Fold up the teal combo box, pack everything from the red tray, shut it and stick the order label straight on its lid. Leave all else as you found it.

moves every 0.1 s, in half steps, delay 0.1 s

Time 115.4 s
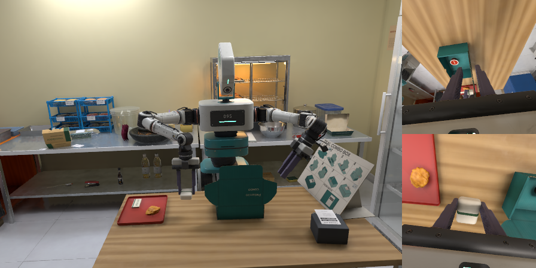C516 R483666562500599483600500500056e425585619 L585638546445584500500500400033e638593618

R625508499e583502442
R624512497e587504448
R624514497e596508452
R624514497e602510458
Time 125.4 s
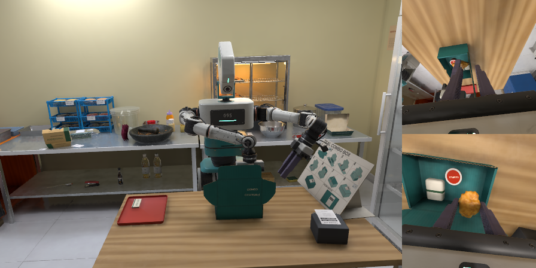C516 R553671558501599483600499500055e486591602 L585638546445584500500500400033e638592618

hold
hold
R496534500500498500500
R491568501
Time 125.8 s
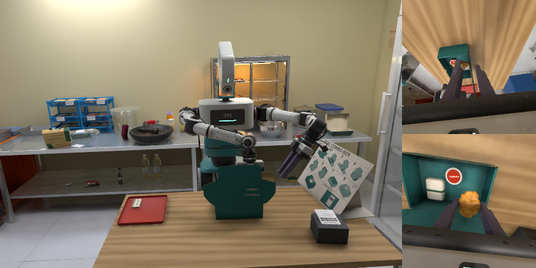C516 R553673558501599483600499501055e486593602 L585638546445584500500500400033e638592618

R491580501
R497574501
R502558501e514530503
R500538500500500500511e512514503
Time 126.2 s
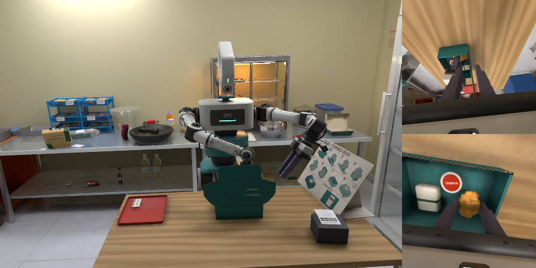C516 R552689558501599483600500501055e487602602 L585638546445584500500500400033e638592618

R500518500e504508501
R500506500
hold
hold
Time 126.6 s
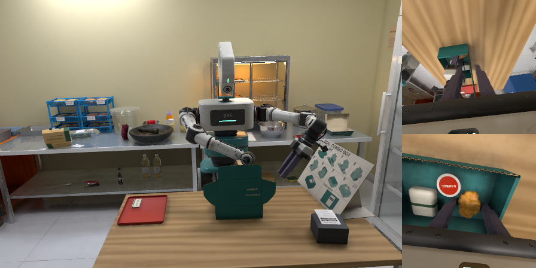C516 R552692558501599483600500501066e488603603 L585638546445584500500500400033e638592618

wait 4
R499500502
hold
hold
hold
R500442500
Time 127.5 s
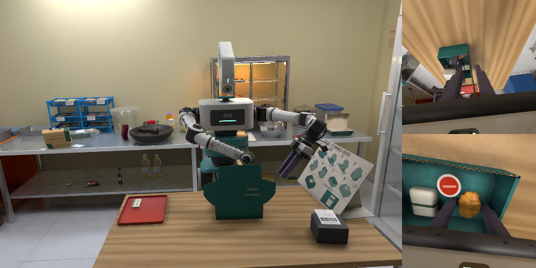C516 R551692558501599483600500501066e487603603 L585638546445584500500500400033e638592618

R495384502
R463376507e447422492
R428404515e415430497
R393444520e387456503
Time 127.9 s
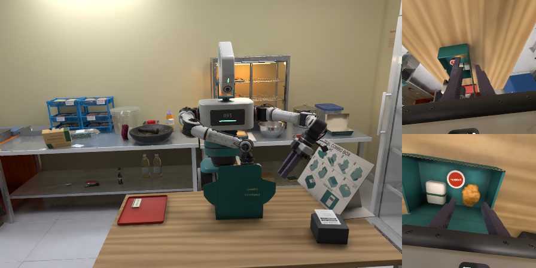C516 R546671559501598482600500501066e475588601 L585638546445583500500500400033e638592618

R371478527e372472514
R362494530
R360496529
R360498529
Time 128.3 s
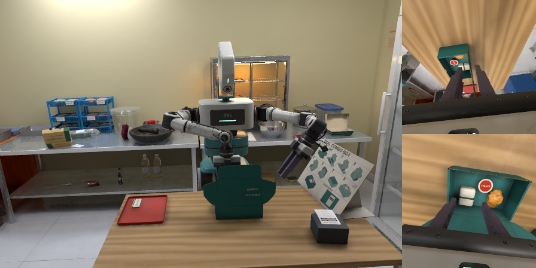C516 R519665565501598482600499501066e446584607 L585638546445584500500500400033e638592618

R359498531501500503500e381492563
R359498531
R362500530
R360506529
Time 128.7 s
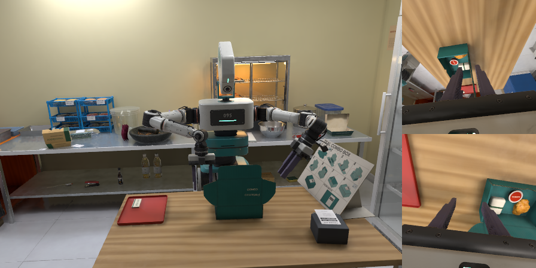C516 R488665571501598482600499501066e421585623 L585638546445583500500500400033e638592618

R361510527502500501497e415512598
R362514528
R362514528
R362516528501498503500
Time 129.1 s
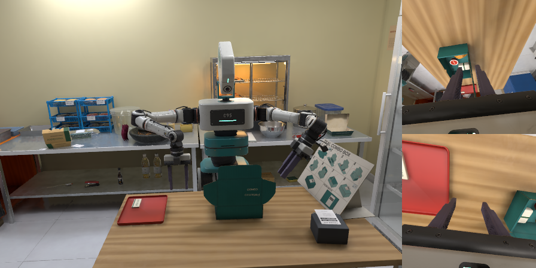C516 R458667577502598483600499501066e404589645 L585638546445583500500500400033e638592618

R363516526
R363516526501500503497
R362516528
R363516526499500502497
